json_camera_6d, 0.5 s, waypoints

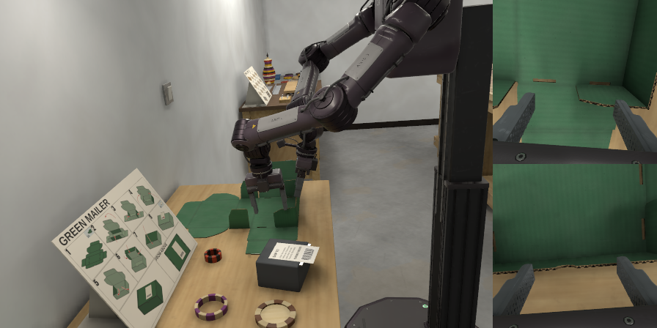R 177 81 1391, -15 92 36, 15 -34 93, 88. L 76 139 1289, 22 91 34, 97 -15 -21, 83. Base. Camera 639, -11 -94 -33
{"right": {"position": [0.177, 0.081, 1.391], "rotation": [-0.978, -0.194, 0.082, 0.146, -0.343, 0.928], "gripper": 0.088}, "left": {"position": [0.076, 0.139, 1.289], "rotation": [0.139, -0.377, 0.916, 0.966, -0.152, -0.210], "gripper": 0.083}, "base": [0.000, 0.000, 0.000]}

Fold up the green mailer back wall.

{"right": {"position": [0.180, 0.093, 1.397], "rotation": [-0.980, -0.178, 0.088, 0.146, -0.341, 0.929], "gripper": 0.088}, "left": {"position": [0.000, 0.119, 1.293], "rotation": [0.148, -0.373, 0.916, 0.987, 0.000, -0.159], "gripper": 0.084}, "base": [0.000, 0.000, 0.001]}
